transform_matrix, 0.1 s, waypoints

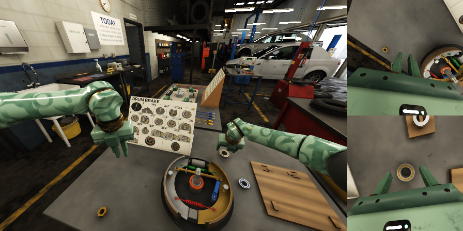R 670 -144 905, 34 -1 -94, 1 -100 1, 73. L 387 273 1069, 1 0 -100, 46 -89 1, 16. Base. Head 14 31. Camera 155 22 1395, 83 21 -51, 25 -97 0
right matrix: 0.940 0.008 0.342 0.670 0.011 -1.000 -0.007 -0.144 0.342 0.011 -0.940 0.905; gripper: 0.073
left matrix: 0.885 0.465 0.012 0.387 0.465 -0.885 0.000 0.273 0.010 0.005 -1.000 1.069; gripper: 0.016
base: 0.000 0.000 0.000
head: 0.251 0.534

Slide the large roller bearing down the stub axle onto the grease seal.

right matrix: 0.938 -0.001 0.348 0.670 0.001 -1.000 -0.005 -0.144 0.348 0.005 -0.938 0.881
left matrix: 0.885 0.465 0.012 0.388 0.465 -0.885 0.000 0.272 0.011 0.005 -1.000 1.070
base: 0.000 0.000 0.001
